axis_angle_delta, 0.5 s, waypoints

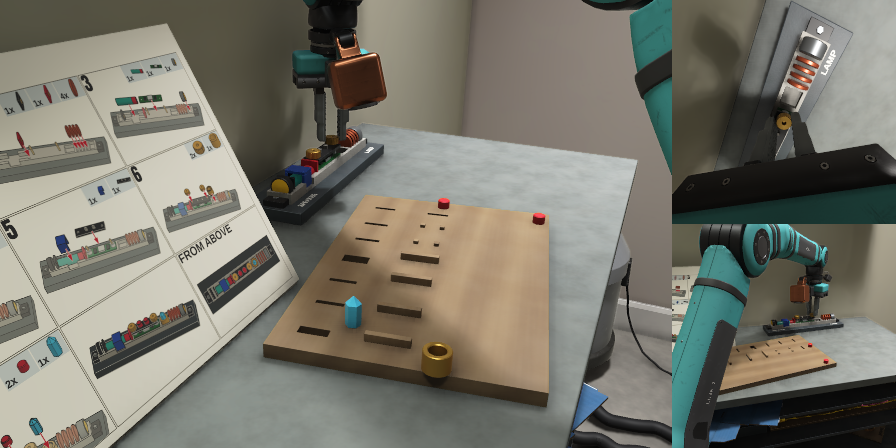R 868 -375 69, 0 0 -100, -61 -79 0, 20. Camera 218 395 358, 58 -71 -40, -77 -64 1

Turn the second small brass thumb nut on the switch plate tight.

position: 0.0 0.0 0.0; rotation: 0.00 0.00 -1.00 26.2; gripper: 1.7
